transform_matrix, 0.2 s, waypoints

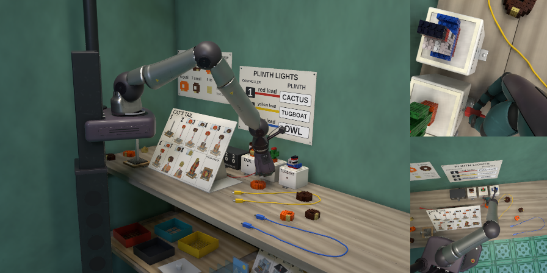R 591 -104 50, 16 77 -61, 21 -63 -74, 0, tips 16 37 123, 16 58 125, 6 45 63, -10 43 56, -22 42 51. Base. Camera -135 -1596 602, 29 93 -24, 95 -30 0
matrix: 0.965 0.213 0.156 0.591 0.015 -0.633 0.774 -0.104 0.264 -0.744 -0.614 0.050; gripper: 0.000; thumb: 0.016 0.037 0.123; index: 0.016 0.058 0.125; middle: 0.006 0.045 0.063; ring: -0.010 0.043 0.056; little: -0.022 0.042 0.051
base: 0.000 0.000 0.000

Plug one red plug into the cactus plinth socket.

matrix: 0.976 0.135 0.171 0.603 -0.039 -0.663 0.747 -0.093 0.214 -0.736 -0.642 0.055; gripper: 0.001; thumb: 0.021 0.072 0.104; index: 0.024 0.020 0.102; middle: 0.006 0.045 0.062; little: -0.021 0.041 0.051
